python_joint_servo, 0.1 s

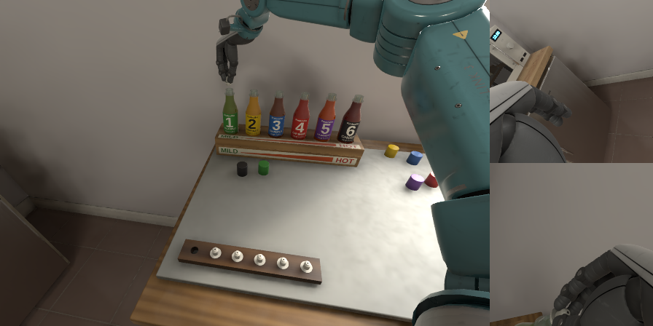R joints -40 142 51 57 110 -52 17, 723 -371 258, 10 0 -100, 99 -5 9, 4, tips 15 38 124, 24 56 125, 7 57 125. L joints 126 84 -58 118 96 -105 34, 403 398 323, 0 0 -100, -100 0 0, 96, tips 15 12 123, 21 -106 124, 4 -106 125. Torso joints 183. Base. Head -36 39. Camera 194 -50 447, 63 -45 -63, -58 -81 0
right.servo_j([-0.697, 2.482, 0.886, 0.998, 1.920, -0.906, 0.299])
right.gripper.move(0.004)
right.move_thumb(0.015, 0.038, 0.124)
right.move_index(0.024, 0.056, 0.125)
right.move_middle(0.007, 0.057, 0.125)
left.servo_j([2.197, 1.472, -1.020, 2.054, 1.681, -1.832, 0.590])
left.gripper.move(0.096)
left.move_thumb(0.015, 0.012, 0.123)
left.move_index(0.021, -0.106, 0.124)
left.move_middle(0.004, -0.106, 0.125)
torso.move(0.183)
base.move(0.000, 0.000, 0.000)
head.move(-0.620, 0.676)

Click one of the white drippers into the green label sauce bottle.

right.servo_j([-0.709, 2.495, 0.876, 0.975, 1.909, -0.895, 0.322])
right.gripper.move(0.000)
right.move_thumb(0.016, 0.047, 0.121)
right.move_index(0.023, 0.051, 0.123)
right.move_middle(0.006, 0.053, 0.123)
left.servo_j([2.197, 1.473, -1.020, 2.054, 1.682, -1.832, 0.589])
